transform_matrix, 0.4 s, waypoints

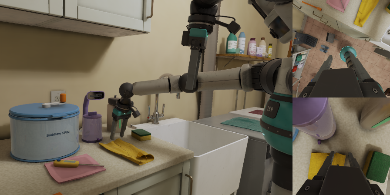R 580 -368 30, 20 -20 -96, -66 -75 2, 46. L 313 35 312, 9 -2 -100, -25 -97 -1, 59. Camera 402 639 352, 5 -99 -13, -100 -6 4
right matrix: 0.722 -0.662 0.202 0.580 -0.631 -0.749 -0.201 -0.368 0.284 0.017 -0.959 0.030; gripper: 0.046
left matrix: 0.963 -0.253 0.089 0.313 -0.252 -0.967 -0.018 0.035 0.090 -0.005 -0.996 0.312; gripper: 0.059

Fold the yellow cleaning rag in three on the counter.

right matrix: 0.722 -0.661 0.203 0.581 -0.630 -0.750 -0.201 -0.368 0.285 0.017 -0.958 0.015
left matrix: 0.963 -0.253 0.089 0.313 -0.252 -0.968 -0.018 0.035 0.090 -0.005 -0.996 0.312
